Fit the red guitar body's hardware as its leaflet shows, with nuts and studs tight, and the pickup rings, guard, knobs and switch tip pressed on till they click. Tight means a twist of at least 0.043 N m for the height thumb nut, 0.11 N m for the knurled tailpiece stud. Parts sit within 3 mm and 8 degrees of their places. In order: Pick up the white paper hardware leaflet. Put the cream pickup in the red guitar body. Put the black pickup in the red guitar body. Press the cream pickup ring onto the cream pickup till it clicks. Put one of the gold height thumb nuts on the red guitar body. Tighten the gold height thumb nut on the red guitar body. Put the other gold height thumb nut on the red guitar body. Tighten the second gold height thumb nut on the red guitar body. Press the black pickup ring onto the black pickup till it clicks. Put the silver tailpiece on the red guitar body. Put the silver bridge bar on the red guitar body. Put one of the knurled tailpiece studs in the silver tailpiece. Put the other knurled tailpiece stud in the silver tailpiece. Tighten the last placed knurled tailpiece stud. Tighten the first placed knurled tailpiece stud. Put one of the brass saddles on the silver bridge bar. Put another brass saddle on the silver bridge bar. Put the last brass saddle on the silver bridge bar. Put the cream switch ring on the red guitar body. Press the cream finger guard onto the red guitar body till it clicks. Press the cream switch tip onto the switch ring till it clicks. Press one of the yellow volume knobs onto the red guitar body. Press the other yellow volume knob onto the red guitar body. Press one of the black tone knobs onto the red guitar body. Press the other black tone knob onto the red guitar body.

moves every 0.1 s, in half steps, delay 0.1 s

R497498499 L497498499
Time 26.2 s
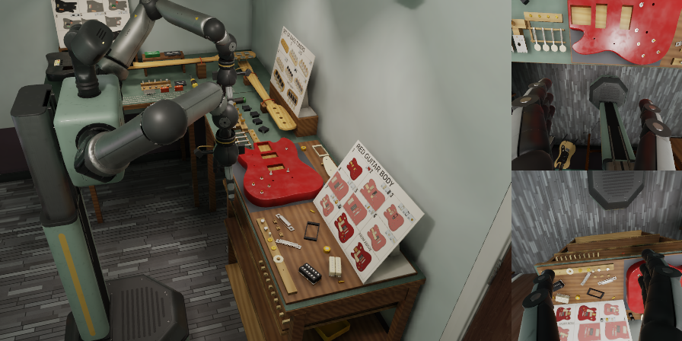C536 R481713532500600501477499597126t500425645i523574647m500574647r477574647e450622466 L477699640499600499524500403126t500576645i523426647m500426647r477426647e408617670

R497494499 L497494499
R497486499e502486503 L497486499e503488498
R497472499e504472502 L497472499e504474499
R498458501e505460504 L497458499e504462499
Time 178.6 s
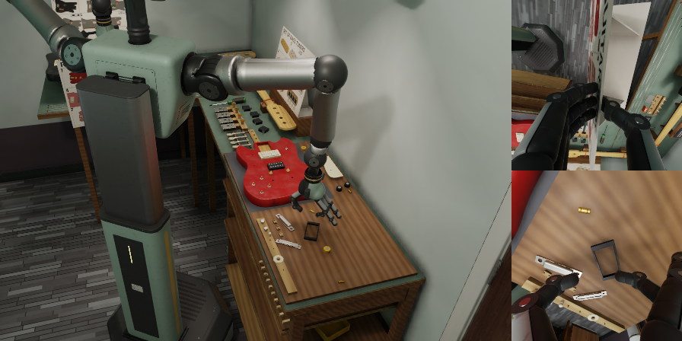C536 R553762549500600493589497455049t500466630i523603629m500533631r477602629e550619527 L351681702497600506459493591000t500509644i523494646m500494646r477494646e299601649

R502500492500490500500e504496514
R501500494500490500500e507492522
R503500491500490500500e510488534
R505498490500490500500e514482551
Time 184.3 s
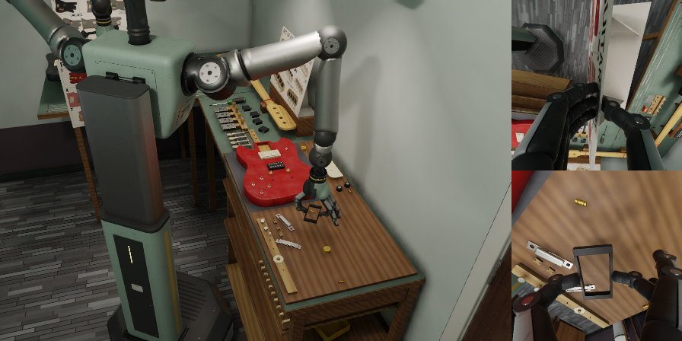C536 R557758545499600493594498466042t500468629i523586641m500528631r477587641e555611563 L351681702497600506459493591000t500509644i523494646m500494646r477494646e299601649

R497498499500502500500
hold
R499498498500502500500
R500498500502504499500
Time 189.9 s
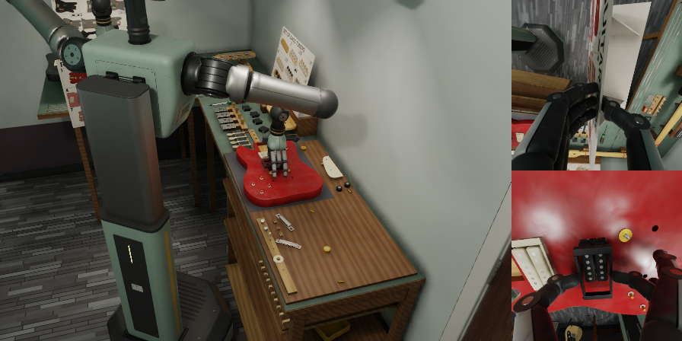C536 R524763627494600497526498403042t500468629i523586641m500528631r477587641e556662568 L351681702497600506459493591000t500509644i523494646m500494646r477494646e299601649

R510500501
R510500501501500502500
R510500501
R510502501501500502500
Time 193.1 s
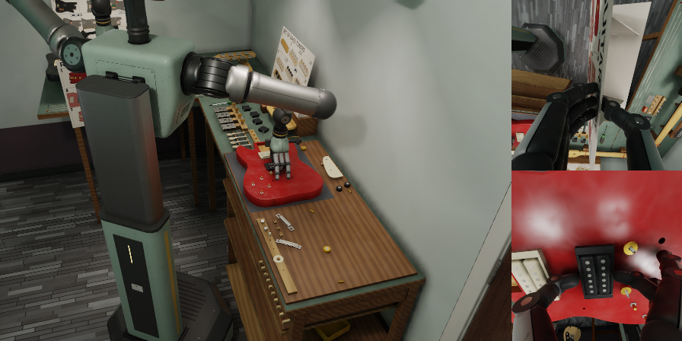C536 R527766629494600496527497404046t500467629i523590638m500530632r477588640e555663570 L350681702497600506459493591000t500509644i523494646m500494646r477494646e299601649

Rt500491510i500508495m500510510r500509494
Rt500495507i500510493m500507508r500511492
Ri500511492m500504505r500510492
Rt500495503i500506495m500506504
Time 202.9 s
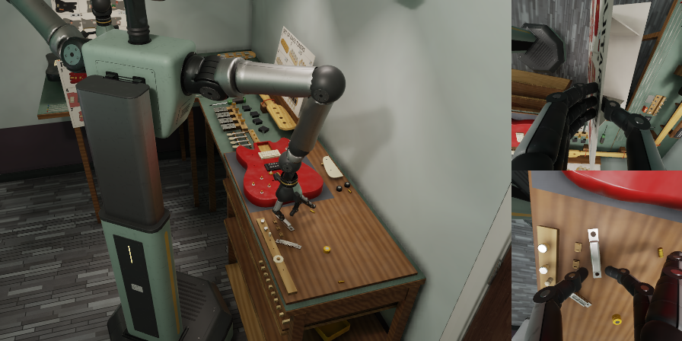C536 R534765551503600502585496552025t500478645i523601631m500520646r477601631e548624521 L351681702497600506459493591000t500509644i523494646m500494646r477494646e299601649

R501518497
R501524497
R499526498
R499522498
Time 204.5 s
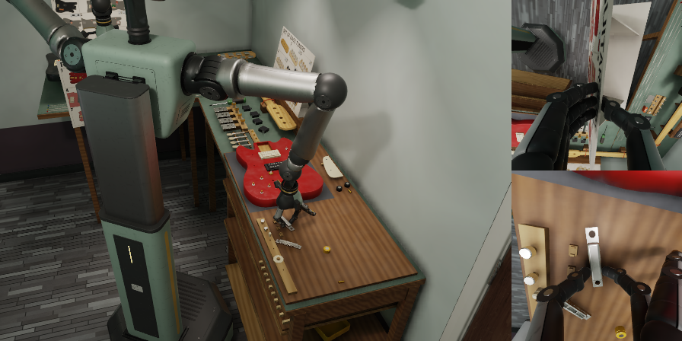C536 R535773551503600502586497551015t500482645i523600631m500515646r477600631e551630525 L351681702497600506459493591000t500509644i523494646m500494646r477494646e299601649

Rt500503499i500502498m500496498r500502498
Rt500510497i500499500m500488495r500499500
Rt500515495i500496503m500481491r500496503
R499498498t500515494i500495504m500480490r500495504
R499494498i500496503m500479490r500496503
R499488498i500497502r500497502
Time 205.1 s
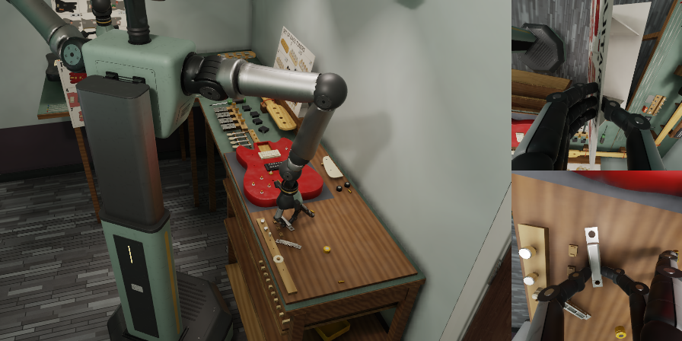C536 R535773551503600502586497551012t500484644i523593637m500513646r477593637e551630525 L351681702497600506459493591000t500509644i523494646m500494646r477494646e299601649

R499478498i500498501r500498501
R500466500502498499500i500499500r500499500
R499442510502488499500e477456472
R499428520500474500500
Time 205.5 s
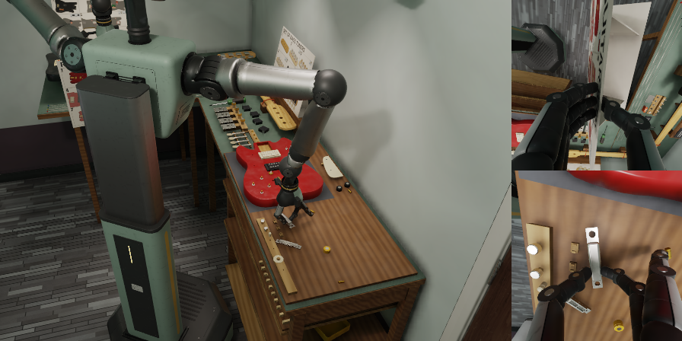C536 R535770551503600502586496551012t500484644i523587641m500513646r477587641e549626523 L351681702497600506459493591000t500509644i523494646m500494646r477494646e299601649

R500448526500448500500
R499478527500422500500
R501494531500408500500
R501496535500404500500
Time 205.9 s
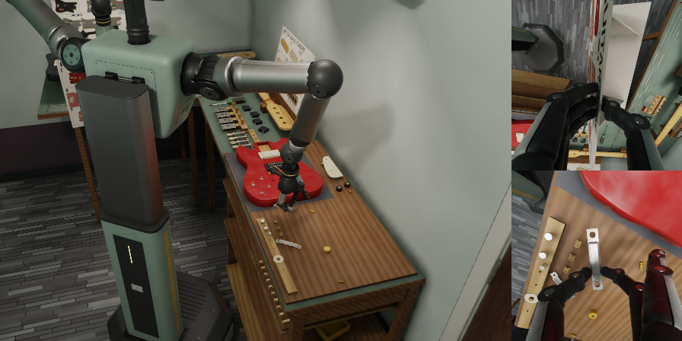C536 R535758556503600503561496579012t500484644i523584643m500513646r477584643e546619519 L350681702497600506459493591000t500509644i523494646m500494646r477494646e299601649

R501498535500406500500
R499498539500406500500
R497498543500408500500
R498496544499406498500
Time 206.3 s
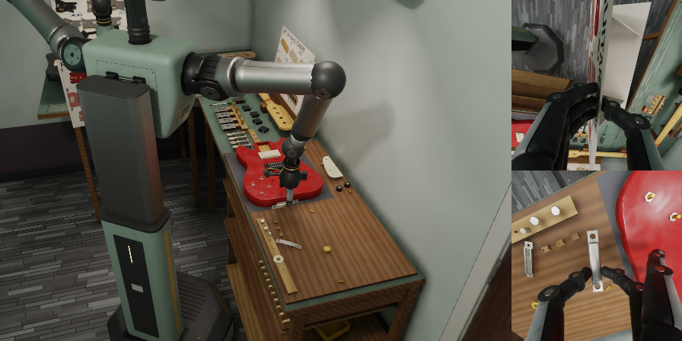C536 R535758564500600504495496600012t500484644i523584643m500513646r477584643e548622523 L351681702497600506459493591000t500509644i523494646m500494646r477494646e299601649

R496498541499408498500e512530511
R496498538500408500500
R494498535502406499500
R493498533502406499500
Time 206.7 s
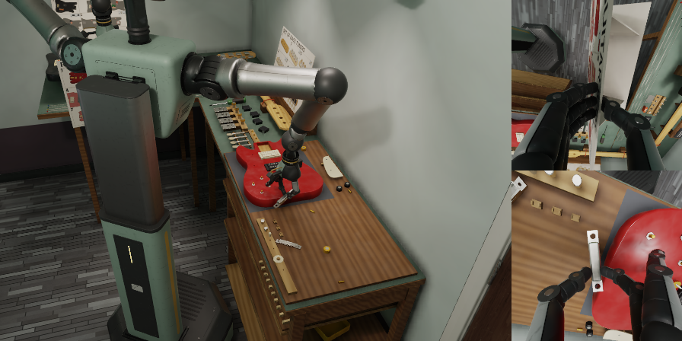C536 R535758574498600503432497573012t500484644i523584643m500513646r477584643e551627526 L351681702497600506459493591000t500509644i523494646m500494646r477494646e299601649

R491496534500406500500
R490496535499408498500
R489496538499406498500
R489496538500406500500 Lt500478488i500515492m500513494
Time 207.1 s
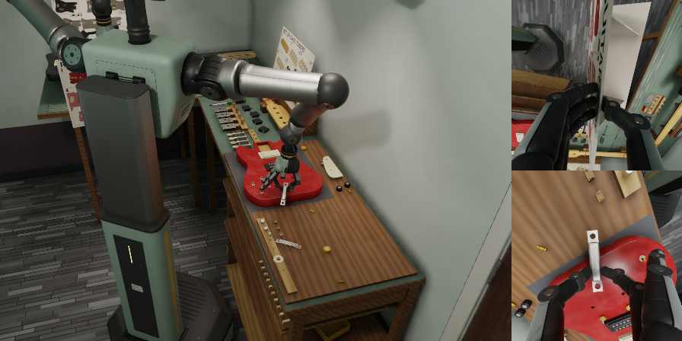C536 R533757582497600501401497511012t500484644i523584643m500513646r477584643e553633530 L351681702497600506459493591000t500509644i523494646m500494646r477494646e299601649

R489496538500406500500
R490498535499408498500
R489498538501406497500
R489496538502408499500
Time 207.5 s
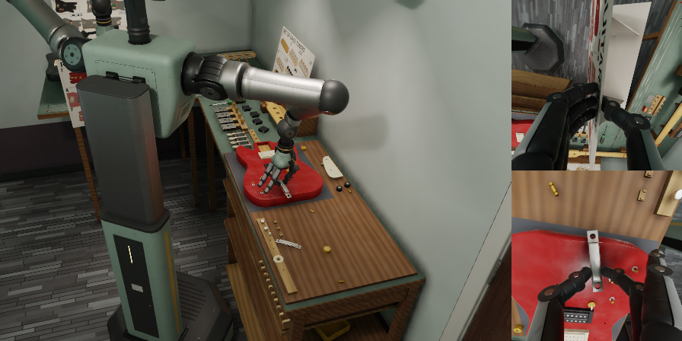C536 R531757590497600499413497451012t500484644i523584643m500513646r477584643e555641536 L351681702497600506459493591000t500509644i523494646m500494646r477494646e299601649

R490496535500404500500
R491498530499406498500
R493498526499408498500
R492498524500412500500
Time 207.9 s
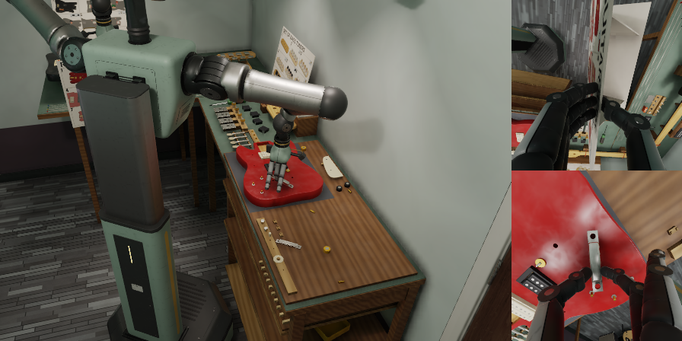C536 R528757599499600497474497404012t500484644i523584643m500513646r477584643e556649542 L351681702497600506459493591000t500509644i523494646m500494646r477494646e299601649

R491506527500436500500
R491512530500460500500e502526537
R493510519502480499500e501516523
R499502506
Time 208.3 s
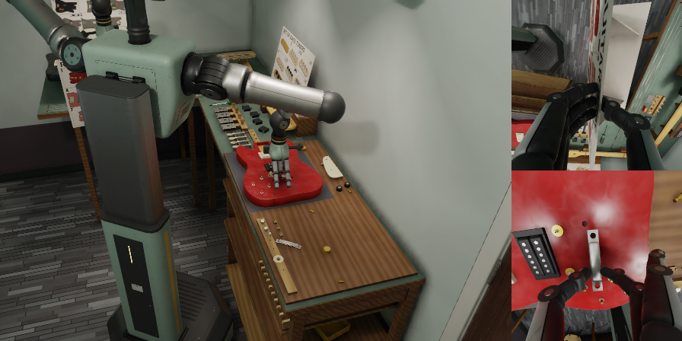C536 R527758604500600497521497402012t500484644i523584643m500513646r477584643e557655549 L351681702497600506459493591000t500509644i523494646m500494646r477494646e299601649

hold
hold
hold
hold
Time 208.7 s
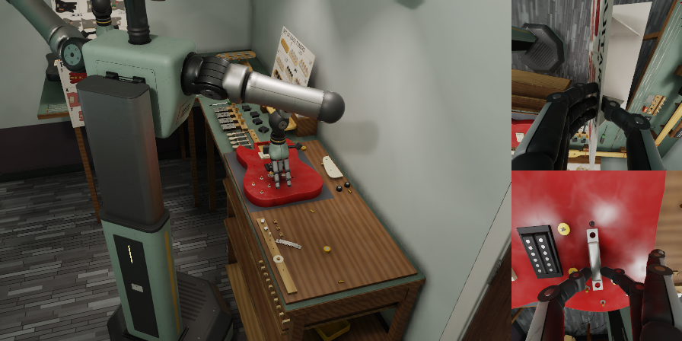C536 R526759606501600497526497403012t500484644i523584643m500513646r477584643e557655549 L351681702497600506459493591000t500509644i523494646m500494646r477494646e299601649

R499496498499500496500
R499492498502502489500
R500490500503502483500
R503490501503502483500
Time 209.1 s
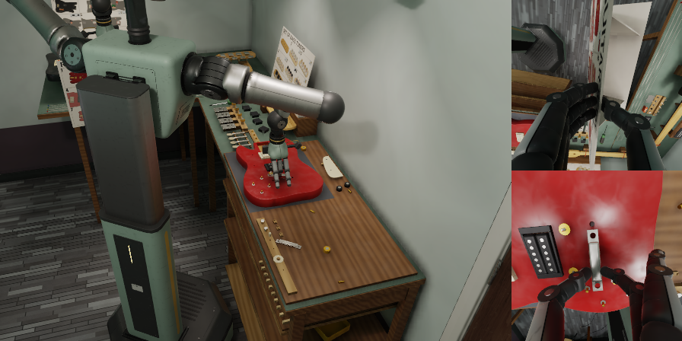C536 R526758606505600498525497403012t500484644i523584643m500513646r477584643e557656550 L351681702497600506459493591000t500509644i523494646m500494646r477494646e299601649

R504496499502500489500
R507504500t500514494m500480491
R509508499
R509506499
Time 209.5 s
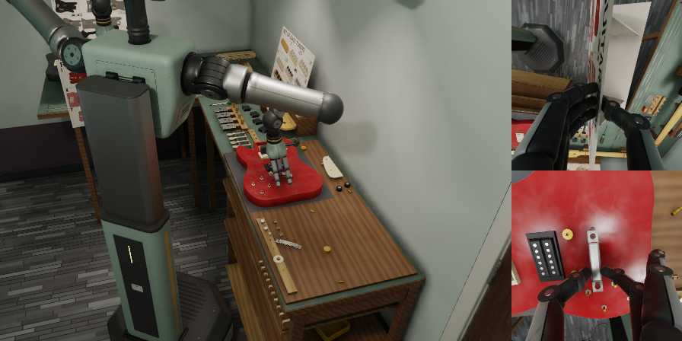C536 R528758606513599499525496403012t500484644i523584643m500513646r477584643e557657551 L350681702497600506459493591000t500509644i523494646m500494646r477494646e299601649

R509504499
R504506499
R502506499
R499506498
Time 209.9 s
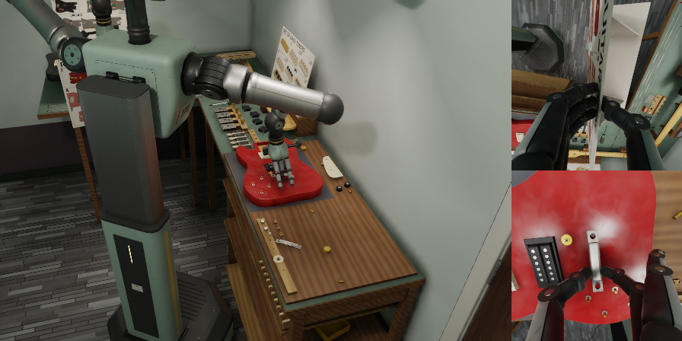C536 R530759607513599499524496403012t500484644i523584643m500513646r477584643e557658551 L351681702497600506459493591000t500509644i523494646m500494646r477494646e299601649

R499508498
R499506498
hold
hold
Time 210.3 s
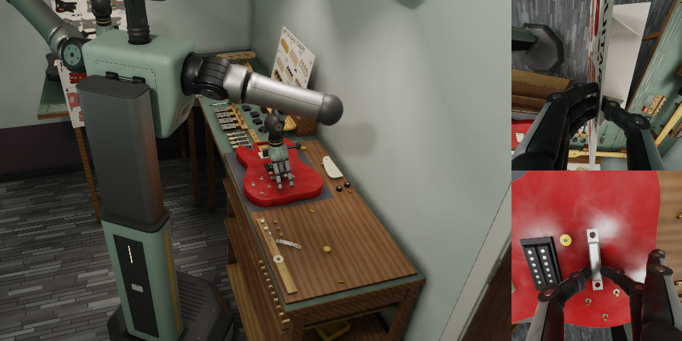C536 R529761607513599499525496403012t500484644i523584643m500513646r477584643e556658551 L351681702497600506459493591000t500509644i523494646m500494646r477494646e299601649

hold
hold
R501500497
R502498496
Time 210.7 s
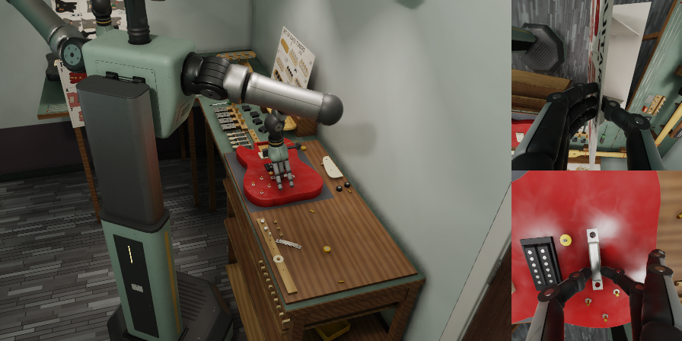C536 R529761607513599499525496403012t500484644i523584643m500513646r477584643e556658551 L351681702497600506459493591000t500509644i523494646m500494646r477494646e299601649

hold
hold
R499500498
R498502497500502500500
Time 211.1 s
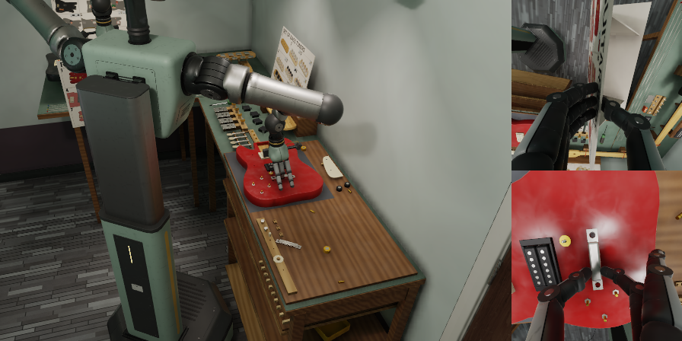C536 R530761607513599499525496403012t500484644i523584643m500513646r477584643e556658551 L351681702497600506459493591000t500509644i523494646m500494646r477494646e299601649

R495504496
R495506496
R498508497
R499506498
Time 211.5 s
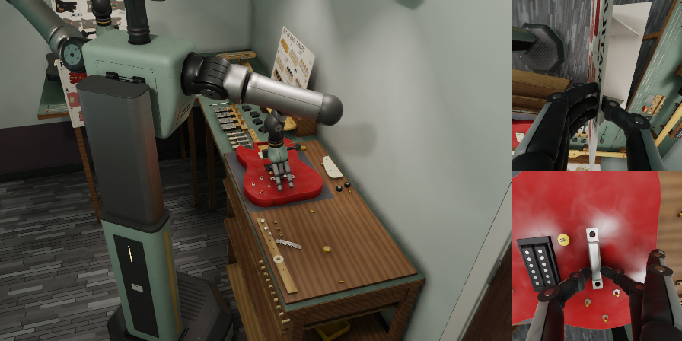C536 R529762606513599499524496403012t500484644i523584643m500513646r477584643e556659551 L351681702497600506459493591000t500509644i523494646m500494646r477494646e299601649

R499504498
R499506498
R501498497
hold
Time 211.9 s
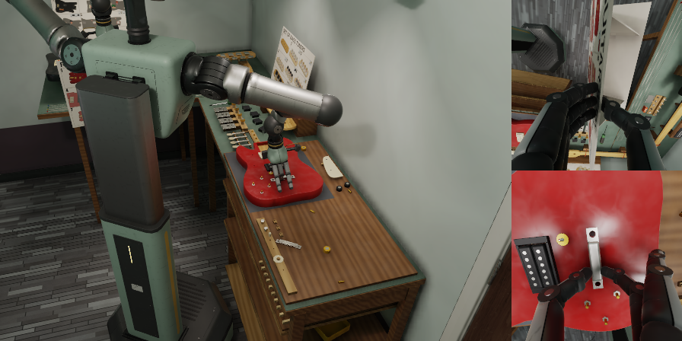C536 R529763606513599499524496403011t500484644i523584643m500513646r477584643e556659552 L350681702497600506459493591000t500509644i523494646m500494646r477494646e299601649

hold
hold
hold
hold
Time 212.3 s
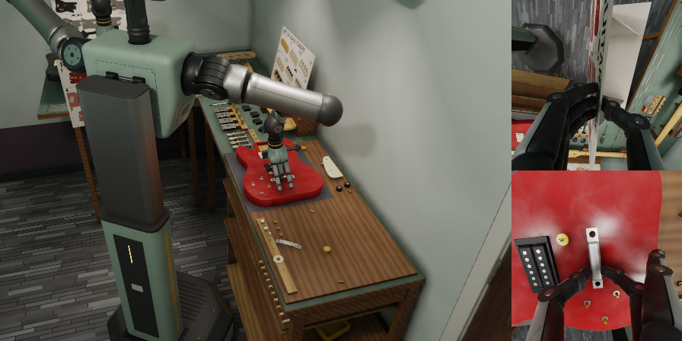C536 R529763606513599499524496403011t500484644i523584643m500513646r477584643e556659551 L351681702497600506459493591000t500509644i523494646m500494646r477494646e299601649

Rt500511496i500504498m500484494r500504498
Rt500504499i500501499m500495498r500501499
Rt500499500i500499500m500501500r500499500
hold
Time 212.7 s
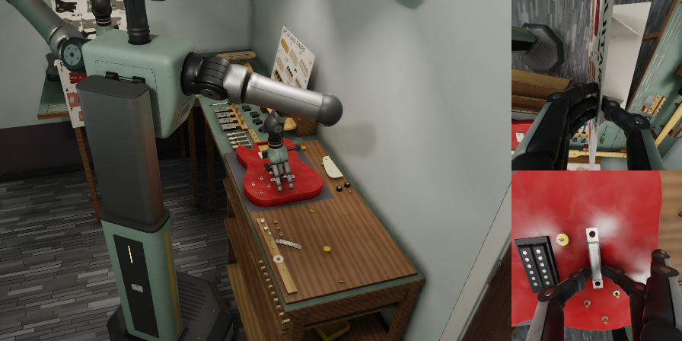C536 R529763606513599499524496403013t500484644i523585643m500514646r477585643e556659551 L350681702497600506459493591000t500509644i523494646m500494646r477494646e299601649

Rt500499500i500497502r500497502
R499500498i500499501m500501500r500499501
Rt500497500i500501500m500504500r500501500
Rt500496500i500503498m500505500r500503498
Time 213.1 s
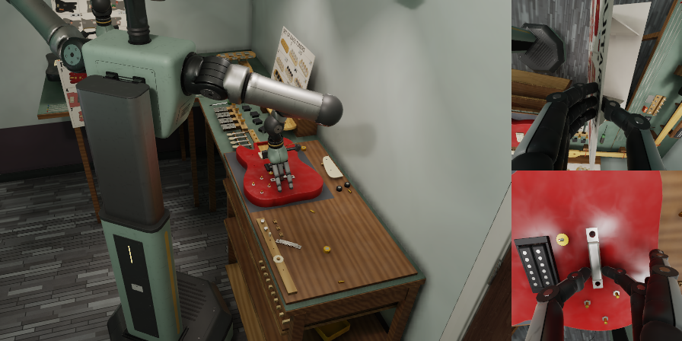C536 R529763606513599499524496403016t500482645i523583644m500516646r477583644e556659551 L351681702497600506459493591000t500509644i523494646m500494646r477494646e299601649

Ri500504497r500504497
Rt500498500i500510493r500510493
Ri500510494r500510494
R501492497i500515489r500515489
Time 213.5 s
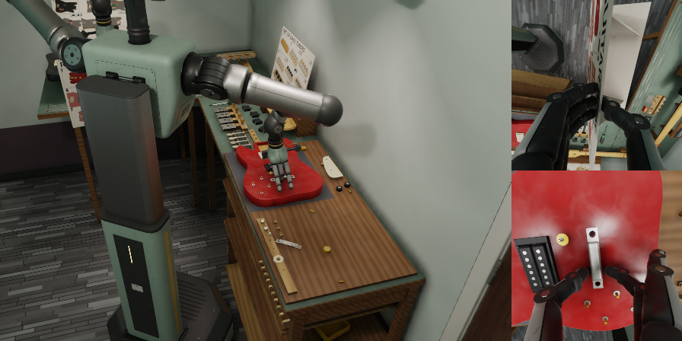C536 R529763606513599499524496403024t500478645i523587641m500520646r477587641e556659552 L351681702497600506459493591000t500509644i523494646m500494646r477494646e299601649

R501482497i500508494r500508494
R502462499i500507494r500507494
R499450498i500506495r500506495
R498464497
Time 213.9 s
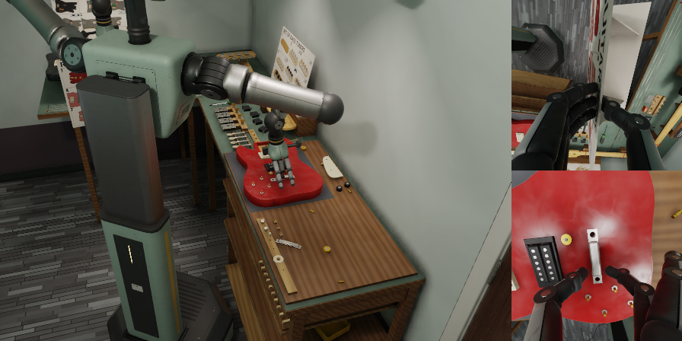C536 R529757606513599499524496403024t500478645i523598633m500520646r477598633e557657551 L351681702497600506459493591000t500509644i523494646m500494646r477494646e299601649

hold
Ri500501499r500501499
hold
Rt500499500m500501500
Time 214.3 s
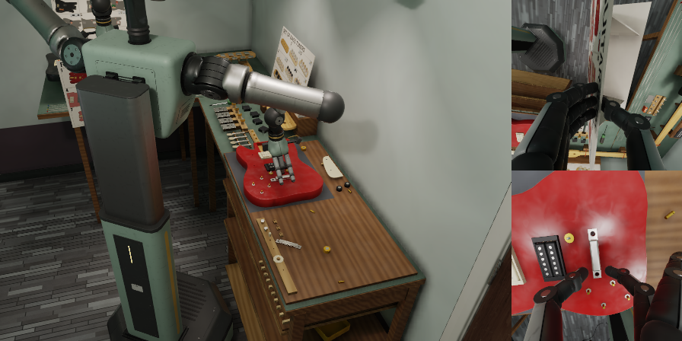C536 R529754606513599499524496403024t500478645i523602630m500520646r477602630e557656550 L351681702497600506459493591000t500509644i523494646m500494646r477494646e299601649

Rt500492503m500508503
Rt500475506i500502498m500525505r500502498
Rt500461504m500542503
Rt500457498m500543497
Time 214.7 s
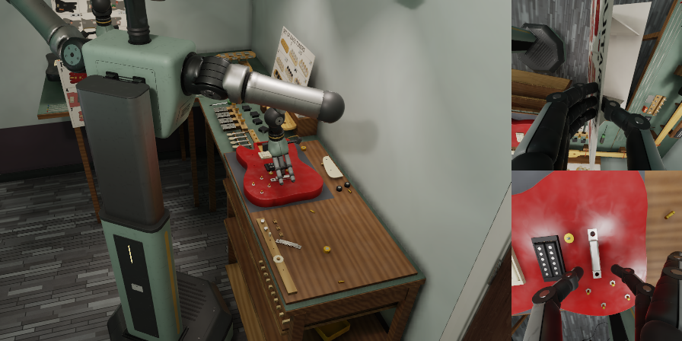C536 R529754606513599499524496403054t500465649i523601631m500536651r477601631e557656550 L351681702497600506459493591000t500509644i523494646m500494646r477494646e299601649

Rm500530495
Rt500480495
Rt500488496
Rt500494498
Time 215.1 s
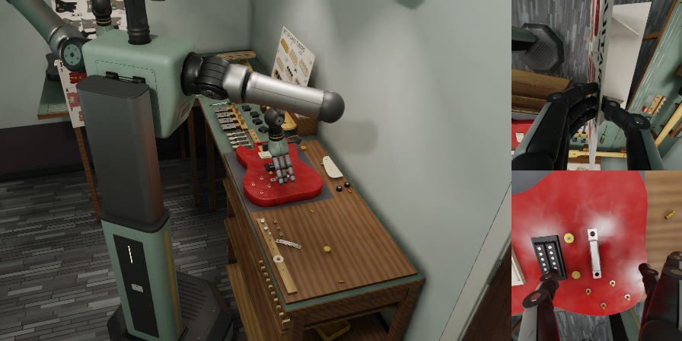C536 R529754606513599499524496403126t500429646i523601631m500573647r477601631e557656550 L351681702497600506459493591000t500509644i523494646m500494646r477494646e299601649

R501498494500502500500t500499499i500502498m500499500r500502498
R502490477500512500500t500504500m500495500
R501484458501528502500t500508500m500492500
R501490454501552502500t500510499m500490499
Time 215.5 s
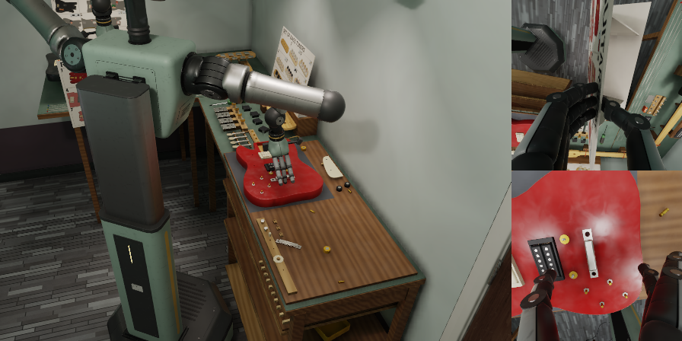C536 R529753603513599498517496402124t500428646i523600631m500570647r477600631e557654549 L351681702497600506459493591000t500509644i523494646m500494646r477494646e299601649

R502500456501574502500t500510499m500490499
R503508453501586504500t500508499m500490499
R503510446501588504500t500507500m500490500
R503510438502586503500t500506500m500490500
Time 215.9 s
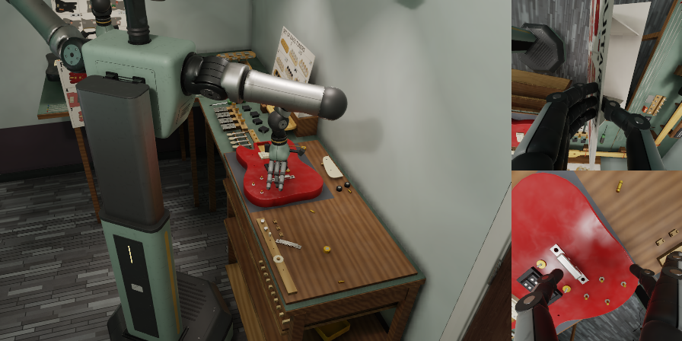C536 R530753593508599493463496407100t500440645i523600631m500557646r477600631e557649543 L351681702497600506459493591000t500509644i523494646m500494646r477494646e299601649

R502512434504586502500t500506500m500489500
R501512432504586502500t500507500m500489496
R501512435503586501500t500508500m500489492
R503512436503588501500t500509500m500489488
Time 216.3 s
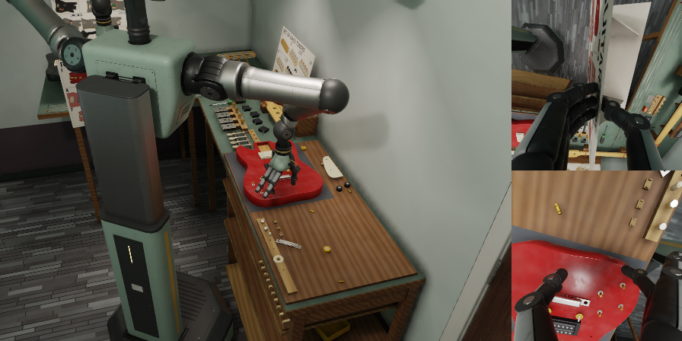C536 R530756581502600492419497442082t500445645i523600631m500545646r477600631e555639534 L351681702497600506459493591000t500509644i523494646m500494646r477494646e299601649

R503512436504588502500t500509497m500490488
R502512437504584502500t500509494m500490492e482458469
R502512434503586501500t500509491m500490496
R503512436503586498500t500509488m500491499
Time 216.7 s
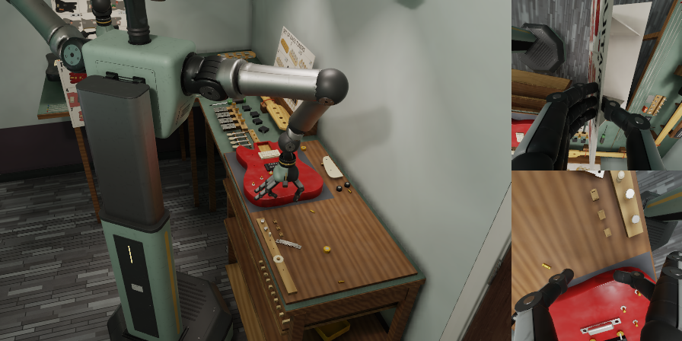C536 R531759566497600494401497512054t500457642i523600631m500529631r477600631e552628527 L351681702497600506459493591000t500509644i523494646m500494646r477494646e299601649

R502512434502586499500t500509489m500495500
R502512434502588499500t500509493m500496500
R502512437503586498500t500508497
R499512433503586498500t500507499e486484483
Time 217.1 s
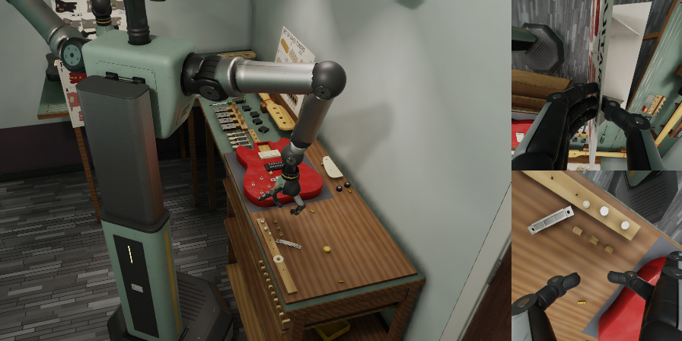C536 R532762552496600498428498570035t500469629i523600631m500522631r477600631e548622523 L351681702497600506459493591000t500509644i523494646m500494646r477494646e299601649

R502512434501588497500t500506500e488490482
R503512438501586497500t500503500m500499499e491496487
R502512441501586497500t500503499i500501499m500495498r500501499e495500492
R500508452499584498500t500501500i500502498m500499500r500502498e495502492
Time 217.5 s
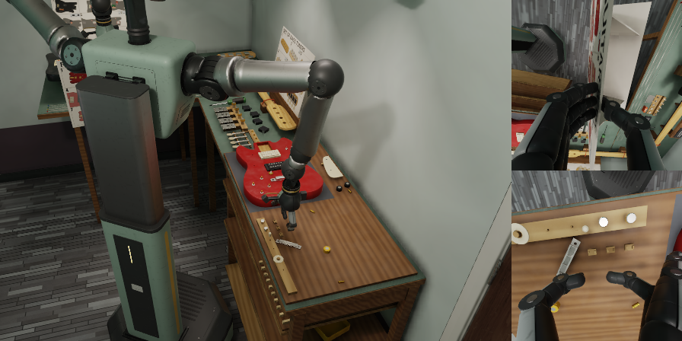C536 R533765538498600501486499599028t500475629i523600631m500520630r477600631e546619520 L351681702497600506459493591000t500509644i523494646m500494646r477494646e299601649

R499508462499580498500e495502489
R501516461499554498500t500502500i500504496m500502501r500504496
R500524457499530498500t500502500
R499518469
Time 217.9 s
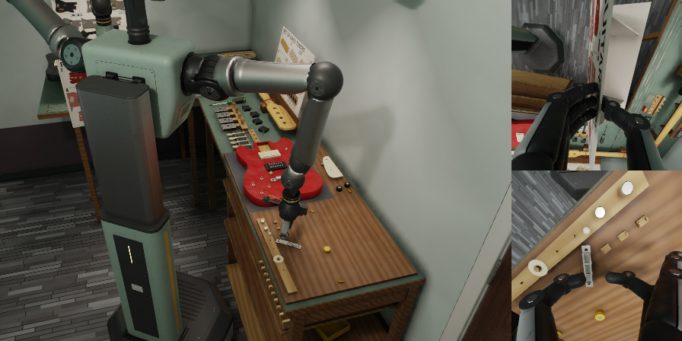C536 R533767531500600501532499595026t500476629i523600632m500519630r477600632e545620518 L351681702497600506459493591000t500509644i523494646m500494646r477494646e299601649

R500506488500502500500m500501500r500503498
hold
hold
hold
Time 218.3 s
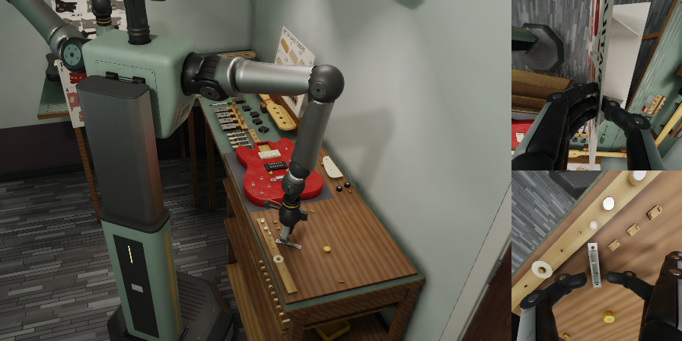C536 R534769527500600501537499593025t500477629i523600632m500520631r477601630e546622519 L351681702497600506459493591000t500509644i523494646m500494646r477494646e299601649

hold
R497500499
R498500501
hold
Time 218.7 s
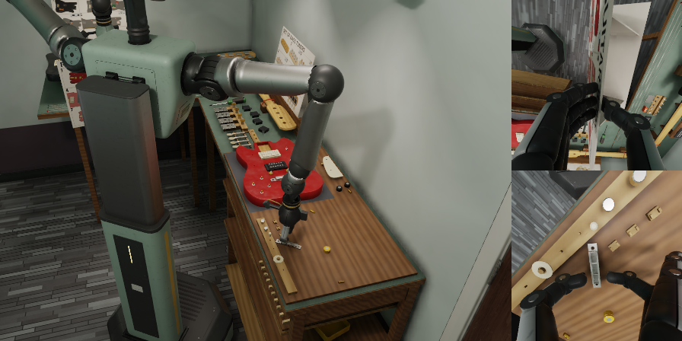C536 R533769527500600501537499593026t500477629i523600632m500520631r477602629e546622519 L351681702497600506459493591000t500509644i523494646m500494646r477494646e299601649

hold
hold
R503502493
R506506491502500499500
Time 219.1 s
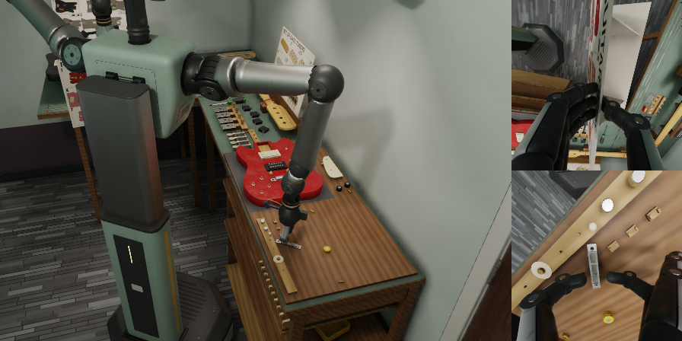C536 R533769527500600501537499593026t500477629i523600632m500520631r477602629e546622519 L351681702497600506459493591000t500509644i523494646m500494646r477494646e299601649

R505514492
R501520497
R499526498
R499528498
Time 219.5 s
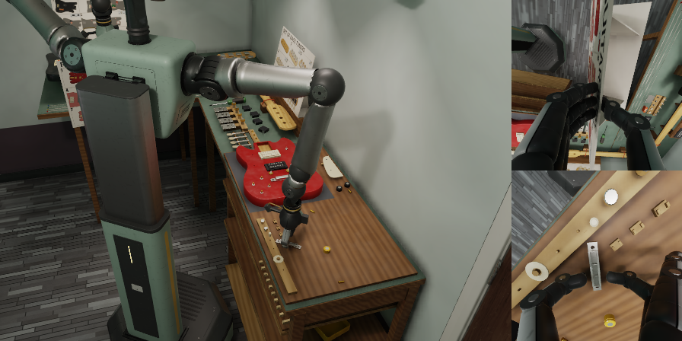C536 R534773526501600501536498593026t500477629i523600632m500520631r477602629e548625520 L351681702497600506459493591000t500509644i523494646m500494646r477494646e299601649

R499524498
R496514498
R498506497
R499502498
